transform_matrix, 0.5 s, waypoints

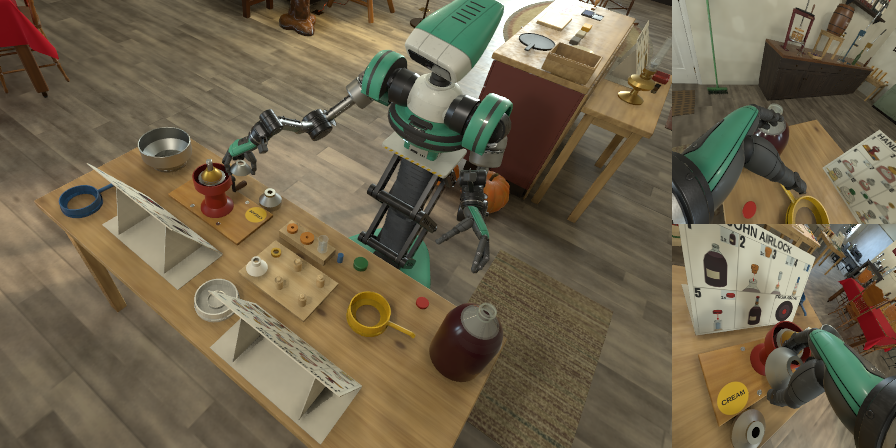R 567 -402 226, 1 -1 -100, 63 -77 1, 58, tips 15 8 124, 24 84 125, 6 80 125, -10 41 62, -22 39 56. L 498 353 340, 79 -14 -59, -17 -99 0, 96, tips 15 12 123, 21 -106 124, 4 -106 125, -13 -107 122, -28 -104 102. Base. Camera 1277 440 1182, -57 -35 -74, -60 79 9
right matrix: 0.774 0.634 0.008 0.567 0.634 -0.773 -0.007 -0.402 0.002 0.010 -1.000 0.226; gripper: 0.058; thumb: 0.015 0.008 0.124; index: 0.024 0.084 0.125; middle: 0.006 0.080 0.125; ring: -0.010 0.041 0.062; little: -0.022 0.039 0.056
left matrix: 0.586 -0.169 0.793 0.498 -0.098 -0.986 -0.138 0.353 0.805 0.003 -0.594 0.340; gripper: 0.096; thumb: 0.015 0.012 0.123; index: 0.021 -0.106 0.124; middle: 0.004 -0.106 0.125; ring: -0.013 -0.107 0.122; little: -0.028 -0.104 0.102
base: 0.000 0.000 0.000

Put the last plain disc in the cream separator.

right matrix: 0.810 0.586 0.006 0.581 0.586 -0.810 0.001 -0.469 0.006 0.003 -1.000 0.281; gripper: 0.043; thumb: 0.016 0.012 0.125; index: 0.023 0.082 0.125; ring: -0.010 0.041 0.063; little: -0.021 0.039 0.057
left matrix: 0.585 -0.169 0.793 0.498 -0.097 -0.986 -0.138 0.353 0.805 0.004 -0.593 0.340
